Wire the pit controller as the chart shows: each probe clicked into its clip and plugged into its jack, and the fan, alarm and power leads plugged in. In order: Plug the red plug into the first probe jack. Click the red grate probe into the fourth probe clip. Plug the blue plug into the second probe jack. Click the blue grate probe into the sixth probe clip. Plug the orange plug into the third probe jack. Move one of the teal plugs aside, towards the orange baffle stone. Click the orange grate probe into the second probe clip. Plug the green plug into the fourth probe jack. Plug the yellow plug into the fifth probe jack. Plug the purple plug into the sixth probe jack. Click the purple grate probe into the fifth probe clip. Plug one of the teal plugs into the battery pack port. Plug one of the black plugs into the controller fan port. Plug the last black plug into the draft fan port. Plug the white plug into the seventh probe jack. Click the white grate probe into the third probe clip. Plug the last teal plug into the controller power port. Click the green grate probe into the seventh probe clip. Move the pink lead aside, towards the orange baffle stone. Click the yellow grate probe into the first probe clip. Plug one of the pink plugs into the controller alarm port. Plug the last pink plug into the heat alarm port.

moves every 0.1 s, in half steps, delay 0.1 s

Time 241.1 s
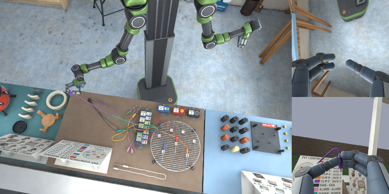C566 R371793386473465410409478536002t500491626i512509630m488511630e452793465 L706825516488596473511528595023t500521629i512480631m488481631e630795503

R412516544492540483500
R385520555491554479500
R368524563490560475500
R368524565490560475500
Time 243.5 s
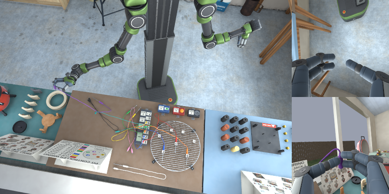C566 R337799402426470440437500578002t500491626i512509630m488511630e448791467 L706825516488596473511528595023t500521629i512480631m488481631e630795503

R587450475488486524500
R618434466482480530500
R638422461479476534500
R646418461476474535500
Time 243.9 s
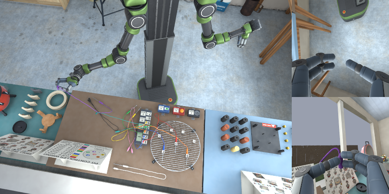C566 R348793398434459438432498574002t500491626i512509630m488511630e454794467 L706825516488596473511528595023t500521629i512480631m488481631e630795503

R647416459476472537500
R647416459476470537500
R647416459475468535500
R646418461473468534500
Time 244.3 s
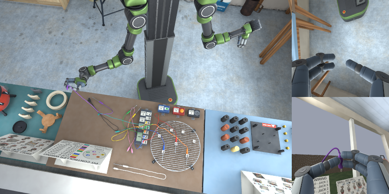C566 R369781392450442436424493565002t500491626i512509630m488511630e465798467 L706825516488596473511528595023t500521629i512480631m488481631e630795503

R646418461473466534500
R646416461471466532500
R644418461472464530500
R636422463472466528500
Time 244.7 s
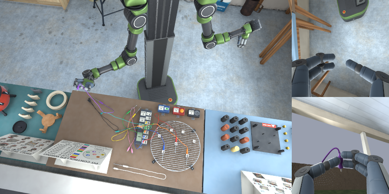C566 R397765385476424439415486551002t500491626i512509630m488511630e471799467 L706825516488596473511528595023t500521629i512480631m488481631e630795503

R608438472476472523500
R579456481481478518500
R544474491
R521486497
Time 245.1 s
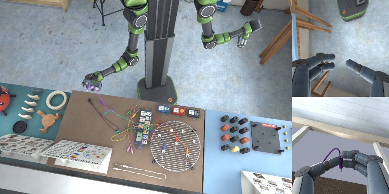C566 R415755380494415447410482540002t500491626i512509630m488511630e473799465 L706825516487596473511528595023t500521629i512480631m488481631e630795503

R506494500
hold
hold
hold
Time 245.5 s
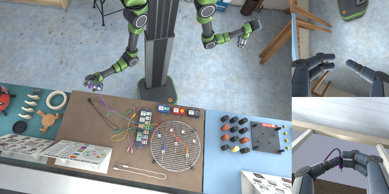C566 R420753380499413450409480536002t500491626i512509630m488511630e473799465 L706825516487596473511528595023t500521629i512480631m488481631e630795503

hold
hold
hold
hold
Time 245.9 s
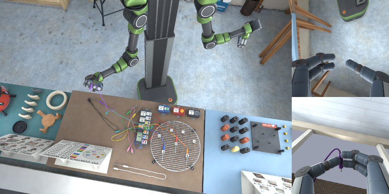C566 R420753379499413450409480536002t500491626i512509630m488511630e473799465 L706825516487596473511528595023t500521629i512480631m488481631e630795503

hold
hold
hold
hold
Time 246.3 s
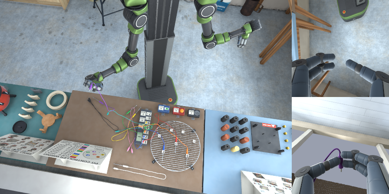C566 R420753379499413450409480536002t500491626i512509630m488511630e473799465 L706825516487596473511528595023t500521629i512480631m488481631e630795503

hold
hold
R525506500500494498500
R554514499499488496500
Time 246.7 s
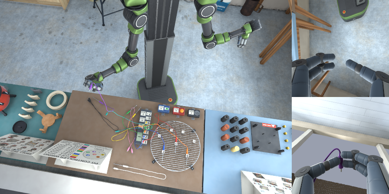C566 R420753379499413450409480536002t500491626i512509630m488511630e473799465 L706825516487596473511528595023t500521629i512480631m488481631e630795503

R596524496500480492500
R629532496501472488500
R652538496503466486500
R660540496506464485500
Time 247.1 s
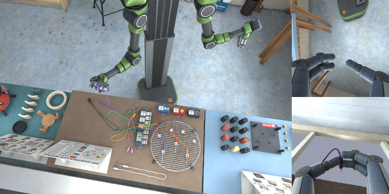C566 R432756379500413450405483528002t500491626i512509630m488511630e480800468 L706825516488596473511528595023t500521629i512480631m488481631e630795503

R658540495508462485500
R647538497509462488500
R620530500509468490500
R587522500506476493500
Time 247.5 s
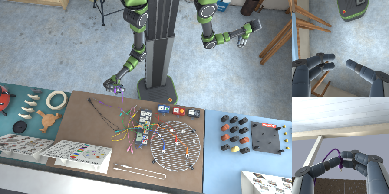C566 R458762378503415447401491508002t500491626i512509630m488511630e490801477 L706826516487596473511528595023t500521629i512480631m488481631e630795503

R549512500503484497500
R522506502
hold
hold
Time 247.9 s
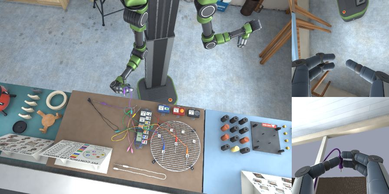C566 R469765378507416445400494497002t500491626i512509630m488511630e492801481 L706826516487596473511528595023t500521629i512480631m488481631e630795503

hold
hold
hold
hold
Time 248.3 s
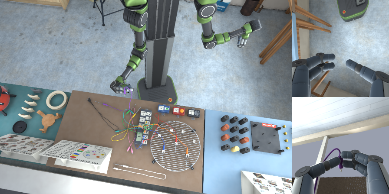C566 R470765378507417445400494496002t500491626i512509630m488511630e492801481 L706825516487596473511528595023t500521629i512480631m488481631e630795503

R496500501
hold
hold
R496500501
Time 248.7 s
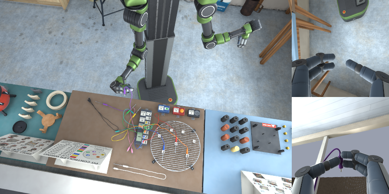C566 R469765378507417445400494496002t500491626i512509630m488511630e492801481 L706826516487596473511528595023t500521629i512480631m488481631e630795503

hold
hold
hold
hold
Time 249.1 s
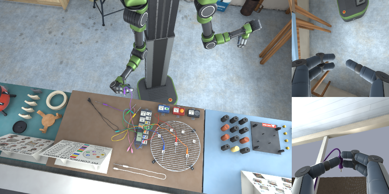C566 R469765378507417445400494496002t500491626i512509630m488511630e491801481 L706825516487596473511528595023t500521629i512480631m488481631e630795503

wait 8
R508524500509500496500
R519552497518500494500
R535592492531500491500
R548620490540500490500
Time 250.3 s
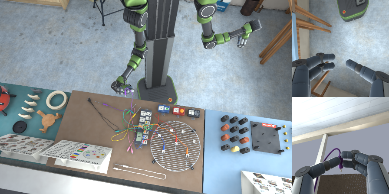C566 R471770377506420441400496496002t500491626i512509630m488511630e492801482 L706825516487596473511528595023t500521629i512480631m488481631e630795503

R557640488548500490500
R559650488550500490500
R559652488551498495500
R561654489550498496500
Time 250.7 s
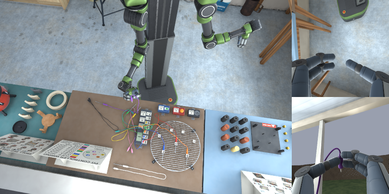C566 R480793374501437422400503496002t500491626i512509630m488511630e495800490 L706826516487596473511528595023t500521629i512480631m488481631e630795503

R561654487549496500500
R561654487549496502500
R561652487548494506500
R559652486547494508500
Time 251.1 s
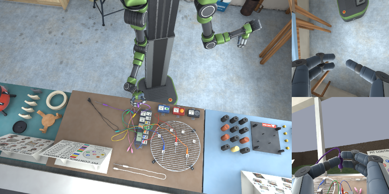C566 R490818372503460409400504495002t500491626i512509630m488511630e495799493 L706826516487596473511528595023t500521629i512480631m488481631e630795503

R558652484545494511500
R554652481544494513500
R550650476541494517500
R542642472539494518500
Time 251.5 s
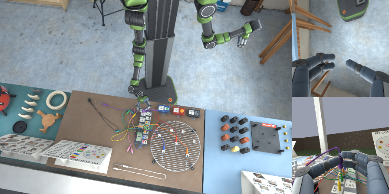C566 R500843369507483402400499493002t500491626i512509630m488511630e492800490 L706826516487596473511528595023t500521629i512480631m488481631e630795503

R528616478527496515500
R516586487518498511500
R507552496509498506500
hold
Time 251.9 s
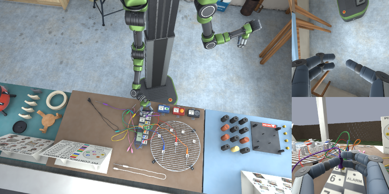C566 R505862365510498401401492490002t500491626i512509630m488511630e489801480 L706826516487596473511528595023t500521629i512480631m488481631e630795503

R500508502
hold
hold
hold
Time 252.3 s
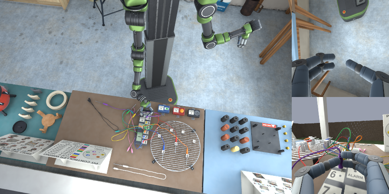C566 R505864365511499401401491489002t500491626i512509630m488511630e489801478 L706826516487596473511528595023t500521629i512480631m488481631e630795503

R497504503499500496500
R499508506498502493500
R499512506
R499512504497502495500
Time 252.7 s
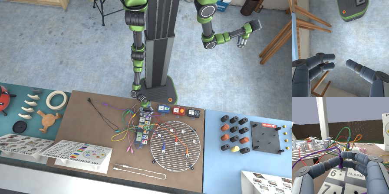C566 R505865366511499401401493490002t500491626i512509630m488511630e489801477 L706826516487596473511528595023t500521629i512480631m488481631e630795503

R498512501
R498510500499500498500
R499508498
R499506498
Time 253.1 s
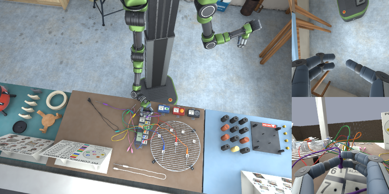C566 R505867366510497401401495490002t500491626i512509630m488511630e488801474 L706826516487596473511528595023t500521629i512480631m488481631e630795503

R499504498
R498504500
R498504501
R497504503
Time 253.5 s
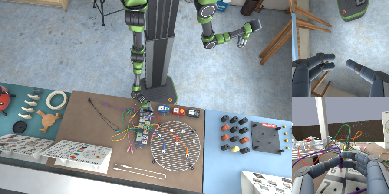C566 R506868365510497401401495490002t500491626i512509630m488511630e488801473 L706826516487596473511528595023t500521629i512480631m488481631e630795503

R497504503
hold
hold
hold
R497504503
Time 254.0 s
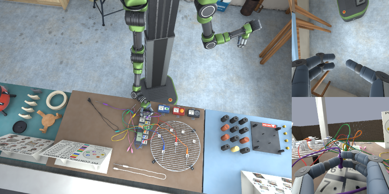C566 R506868366510497401401495490002t500491626i512509630m488511630e488801472 L706826516487596473511528595023t500521629i512480631m488481631e630795503

R497506503
R499510504
R499512504498500500500
R499514506
R497514503
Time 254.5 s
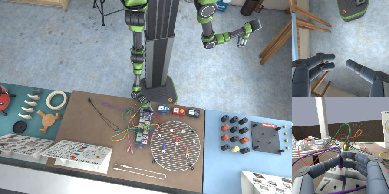C566 R506869366510497401401495490002t500491626i512509630m488511630e488801470 L706826516487595473511528595023t500521629i512480631m488481631e630795503

R497516503t500509495i500491495m500490495
R497518505502500500500
R497520505
R497520505
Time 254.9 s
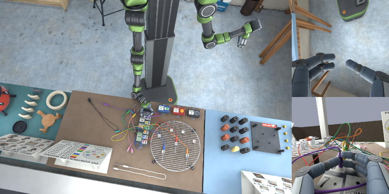C566 R506870366510495401401495490002t500491626i512509630m488511630e488800467 L706826516487595473511528595023t500521629i512480631m488481631e630795503

R497518503
hold
hold
hold
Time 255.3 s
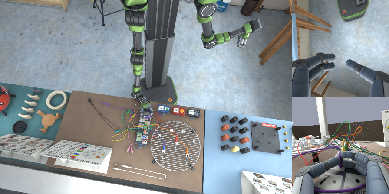C566 R506871366510496401401494490002t500491626i512509630m488511630e487800466 L706826516487595473511528595023t500521629i512480631m488481631e630795503

hold
hold
R497506503t500508495i500492495m500491495
R498502501500500500500t500500499i500499497m500498497
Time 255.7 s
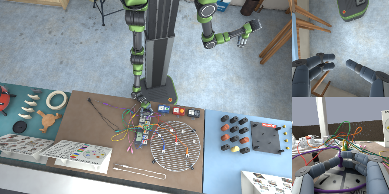C566 R506871366510496401401494491002t500491626i512509631m488511630e487800466 L706826516487595473511528595023t500521629i512480631m488481631e630795503

R498500501t500492502i500507499m500506499
Rt500489503i500510500m500509500
Rt500488504i500511501m500510501
Rt500493502i500507501m500508501
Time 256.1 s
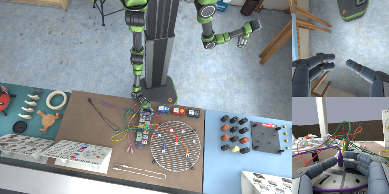C566 R505871366510497401401493491015t500483628i512516630m488516630e488801468 L706825516487596473511528595023t500521629i512480631m488481631e630795503

Rt500498500i500502500m500506501
hold
Rt500501500i500499500
hold
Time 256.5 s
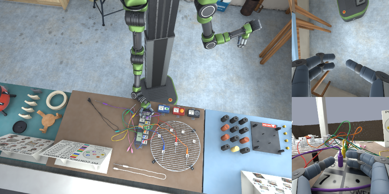C566 R505871366510497401401493491024t500479629i512520630m488522631e488801468 L706826516487596473511528595023t500521629i512480631m488481631e630795503

Rm500500501
Rm500499500
Rm500498500
hold
R497498503m500497500
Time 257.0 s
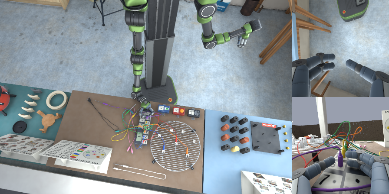C566 R505871366510497401401493491023t500480630i512519630m488522631e488801468 L706826516487596473511528595023t500521629i512480631m488481631e630795503

R495496526
R493488552m500497500
R489458565501500496500
R483422566504500493500m500500499
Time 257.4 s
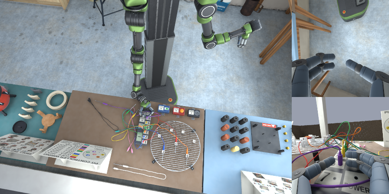C566 R505871368510497401401493490022t500480630i512519630m488520631e488801472 L706826516487596473511528595023t500521629i512480631m488481631e630795503

R455420555523496481500
R417448541548492465500m500501500
R386482524572490463500
R373508513588490469500
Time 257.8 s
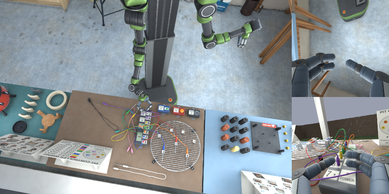C566 R499860378512507401401504488022t500480630i512519630m488519630e494799492 L706826516487595473511528595023t500521629i512480631m488481631e630795503

R370522506600492482500
R373526503607494494500
R377526504612498506500
R381524505616502513500
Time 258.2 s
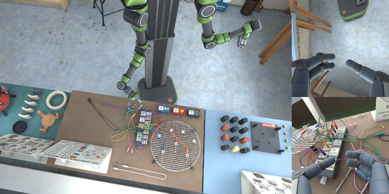C566 R483863380521546413403522488022t500480630i512519630m488519631e496800486 L706825516487596473511528595023t500521629i512480631m488481631e630795503

R387520504617508520500
R395516500617514526500
R412510498603518526500
R433502497580518525500
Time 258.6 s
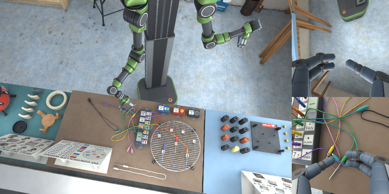C566 R462868381513592464401516504022t500480630i512519630m488519631e485801471 L706825516487595473511528595023t500521629i512480631m488481631e630795503

R459498500551514517500
R479498501
R491498502511504505500
hold
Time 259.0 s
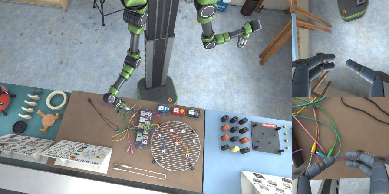C566 R454869382501600499401501516022t500480630i512519630m488519631e479799459 L706825515487596473511528595023t500521629i512480631m488481631e630795503

hold
hold
hold
hold
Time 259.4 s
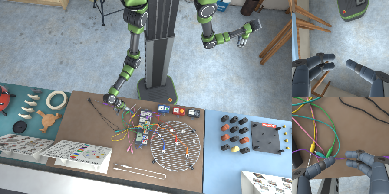C566 R453869382499600500401499516022t500480630i512519630m488519631e478799458 L706825516487596473511528595023t500521629i512480631m488481631e630795503

R500500502
R501500502
hold
hold
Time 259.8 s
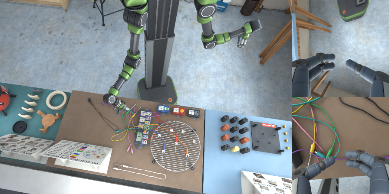C566 R453869382499600500401499516022t500480630i512519630m488519631e478799458 L706825516487596473511528595023t500521629i512480631m488481631e630795503

hold
R498502501
R498508501500504500500
R495516503500508500500
R495528503500516498500
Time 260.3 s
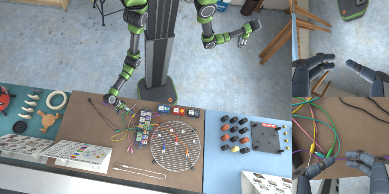C566 R453870382499600500401499517022t500480630i512519630m488519631e478799458 L706825516487596473511528595023t500521629i512480631m488481631e630795503

R493538502500522498500
R493544502498526500500
R491546504498526500500
R493548504498522500500
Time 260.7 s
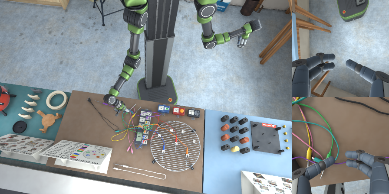C566 R453876382500600500404500529022t500480630i512519630m488519631e478799458 L706825516487596473511528595023t500521629i512480631m488481631e630795503

R493546502500516500500
R496540501
R498534501
R500524502
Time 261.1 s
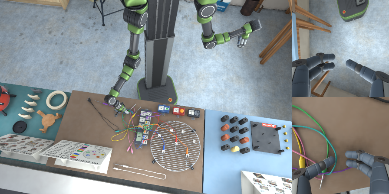C566 R452883382500600501407500537022t500480630i512519630m488519631e477798458 L706825516487596473511528595023t500521629i512480631m488481631e630795503

R500514502
R500506502
hold
Rt500499501
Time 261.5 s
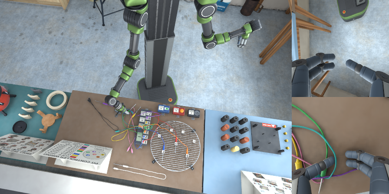C566 R452885382500600500407500537021t500480629i512519630m488519631e477798457 L706826516487596473511528595023t500521629i512480631m488481631e630795503

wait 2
Rt500504501i500495500m500495500
hold
R497504503m500495500
Rt500505500i500495500m500495500
R497504503i500495500m500495500
